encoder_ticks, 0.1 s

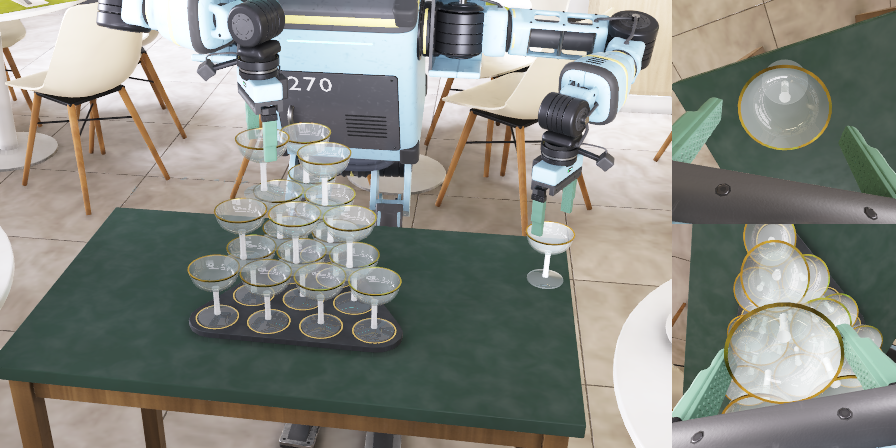R joints 138 18 -96 87 -71 92 -52, 511 -57 341, 0 0 -100, -87 -50 0, 91. L joints 124 98 -110 129 81 -81 92, 319 452 138, 0 1 -100, 87 -50 -1, 106. Torso joints 404. Base. Camera 1907 310 960, -87 -15 -48, -17 99 -1
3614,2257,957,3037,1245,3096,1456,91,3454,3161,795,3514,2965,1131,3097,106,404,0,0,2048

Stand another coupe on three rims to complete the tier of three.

3610,2254,954,3040,1241,3090,1461,85,3444,3155,786,3507,2955,1148,3099,106,404,0,0,2048
